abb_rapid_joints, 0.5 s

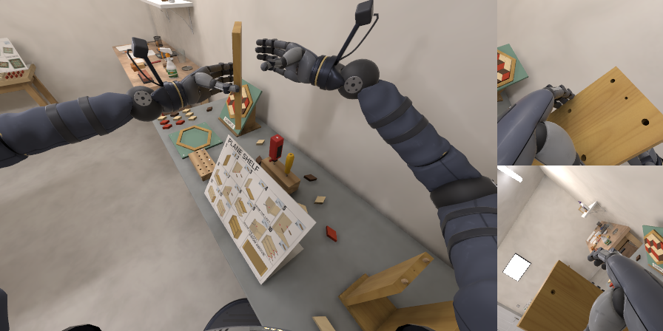R joints 68 39 -48 102 81 -29 87, 598 -21 546, -3 100 2, 100 3 0, 96, tips 15 -32 110, 21 126 111, 4 127 112, -12 127 108, -30 122 87. L joints 97 50 -96 105 137 2 47, 594 31 494, 0 -100 0, -100 0 0, 96, tips 15 11 121, 20 -119 116, 4 -119 116, -13 -119 114, -28 -111 97. Torso joints 781. Base. Head 0 47. Camera 130 0 672, 68 0 -73, 0 -100 0
T_ROB_R: MoveAbsJ [68.5,39.3,-47.9,101.9,81.3,-29.1,87.4], vmax, fine, tool0;
T_ROB_R: g_MoveTo 96.0;
T_ROB_R: Set_thumb [14.9,-32.3,109.9];
T_ROB_R: Set_index [21.0,126.0,110.6];
T_ROB_R: Set_middle [3.8,126.9,111.8];
T_ROB_R: Set_ring [-12.3,127.3,107.5];
T_ROB_R: Set_little [-29.8,122.0,86.9];
T_ROB_L: MoveAbsJ [97.2,50.5,-95.8,105.3,137.5,1.9,46.6], vmax, fine, tool0;
T_ROB_L: g_MoveTo 96.0;
T_ROB_L: Set_thumb [14.6,10.7,121.5];
T_ROB_L: Set_index [20.3,-118.6,116.0];
T_ROB_L: Set_middle [3.6,-119.4,116.1];
T_ROB_L: Set_ring [-12.7,-119.2,114.2];
T_ROB_L: Set_little [-28.3,-111.4,97.3];
Set_torso [780.9];
Set_base [0.0,0.0,0.0];
Set_head [0.0,47.0];

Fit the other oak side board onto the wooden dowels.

T_ROB_R: MoveAbsJ [68.9,34.1,-49.0,102.3,70.1,-29.6,96.8], vmax, fine, tool0;
T_ROB_R: Set_thumb [15.0,-32.5,109.8];
T_ROB_R: Set_index [21.0,126.2,110.5];
T_ROB_R: Set_middle [3.9,126.9,111.8];
T_ROB_R: Set_ring [-12.4,127.4,107.4];
T_ROB_R: Set_little [-29.9,122.6,87.4];
T_ROB_L: MoveAbsJ [97.4,50.5,-96.0,105.4,137.6,2.0,46.7], vmax, fine, tool0;
T_ROB_L: Set_thumb [17.3,-14.3,124.4];
T_ROB_L: Set_index [21.4,-104.4,121.6];
T_ROB_L: Set_middle [4.1,-114.4,117.8];
T_ROB_L: Set_ring [-12.5,-114.8,115.9];
T_ROB_L: Set_little [-28.3,-111.6,97.5];
